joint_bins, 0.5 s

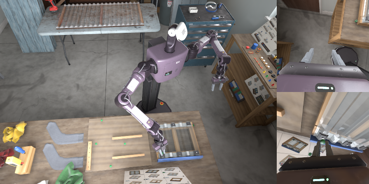R joints 87 61 -114 92 -35 -14 -70, 592 -326 93, 49 6 -87, -12 99 0, 16. L joints 90 111 -95 133 -64 -4 90, 356 387 204, 35 -12 -93, -34 -94 -1, 62. Torso joints 788. Base. Camera 802 -670 1404, -50 28 -82, 46 89 2

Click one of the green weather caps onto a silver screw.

121 119 128 116 135 131 126 0 128 128 128 128 128 128 128 144 128 128 128 128
